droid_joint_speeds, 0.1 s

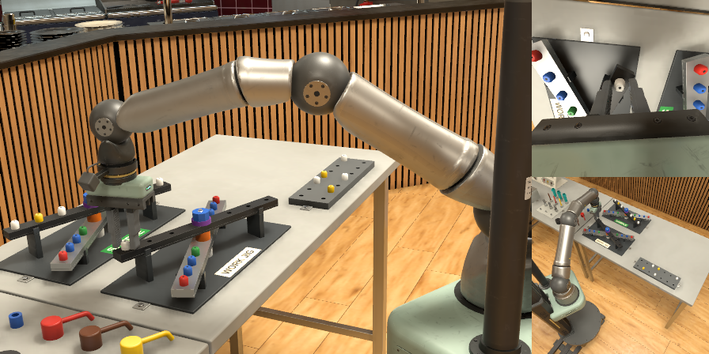R joints -52 49 -9 58 7 74 96, 492 491 892, 0 0 -100, 79 61 0, 25. Torso joints 409. Base. Camera -646 965 1422, 78 -54 -33, -58 -81 -4

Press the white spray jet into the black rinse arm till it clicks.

[0.00, -0.03, 0.00, -0.07, 0.00, 0.10, 0.01, 0.73, 0.000, 0.000, 0.000, 0.00]
